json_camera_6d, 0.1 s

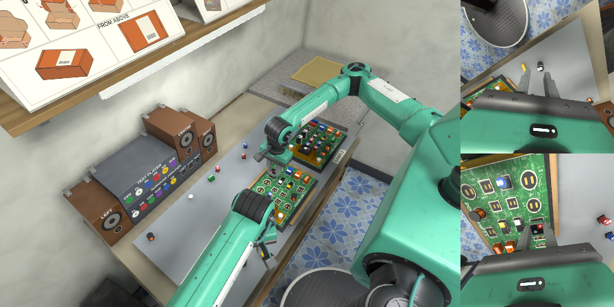R 167 66 1028, 5 69 73, -78 -43 45, 27. L 57 260 712, 4 69 73, -98 16 -9, 29. Base. Camera 867, -4 -68 -73
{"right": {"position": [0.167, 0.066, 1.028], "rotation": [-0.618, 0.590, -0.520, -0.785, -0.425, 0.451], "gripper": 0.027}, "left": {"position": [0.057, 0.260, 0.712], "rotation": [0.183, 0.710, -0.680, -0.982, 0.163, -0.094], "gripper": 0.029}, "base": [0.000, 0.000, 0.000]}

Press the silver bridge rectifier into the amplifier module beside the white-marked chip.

{"right": {"position": [0.167, 0.066, 1.027], "rotation": [-0.618, 0.587, -0.522, -0.785, -0.425, 0.451], "gripper": 0.000}, "left": {"position": [0.057, 0.260, 0.712], "rotation": [0.183, 0.710, -0.680, -0.982, 0.162, -0.094], "gripper": 0.029}, "base": [0.000, 0.000, 0.000]}
